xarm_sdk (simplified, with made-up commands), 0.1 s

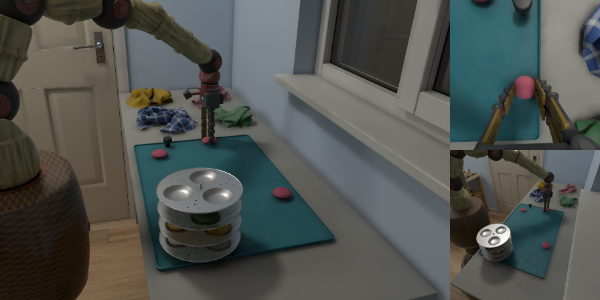R 692 228 32, 0 0 -100, 21 98 0, 44. Base. Camera 94 -964 617, 44 79 -43, 88 -48 3
arm.set_servo_cartesian([691.9, 228.1, 32.1, -179.8, 0.1, 168.1])
arm.set_gripper_position(282)
base.move(0.0, 0.0, 0.0)

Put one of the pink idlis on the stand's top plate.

arm.set_servo_cartesian([692.4, 228.2, 34.1, -179.9, 0.1, 168.1])
arm.set_gripper_position(280)
base.move(-0.1, 0.2, 0.0)
